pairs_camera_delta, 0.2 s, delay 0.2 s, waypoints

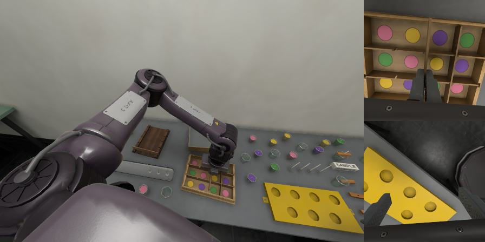R 563 363 407, 1 69 72, -80 43 -41, 110. L 143 243 634, 2 64 77, 97 18 -17, 2. Base. Head 32 46. Camera 1562, 0 -69 -73

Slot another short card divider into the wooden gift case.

R: position x=+0 y=+1 z=+0 rotation rx=+0.3 ry=+0.1 rz=-0.1 | L: position x=+2 y=+3 z=+6 rotation rx=+0.0 ry=-0.1 rz=+0.0 grip=-2 | base forward=+0 left=+0 turn_left=+0.0
